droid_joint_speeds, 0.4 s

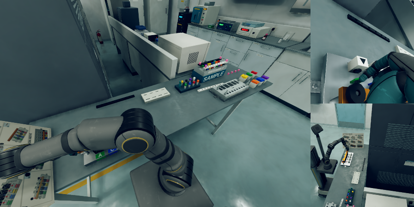R joints -43 25 29 86 -47 86 118, 334 349 106, 1 2 -100, 80 -60 -1, 27, tips 11 12 104, 13 67 105, 5 37 59. Torso joints 491. Base. Camera 11 123 584, 62 -32 -72, -45 -89 0

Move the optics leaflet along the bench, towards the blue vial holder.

[0.03, -0.01, 0.04, -0.03, -0.01, 0.04, -0.02, 0.68, 0.003, 0.001, -0.001, 0.000, 0.000, 0.000, 0.000, -0.002, 0.003, 0.055, 0.000, 0.000, 0.000]
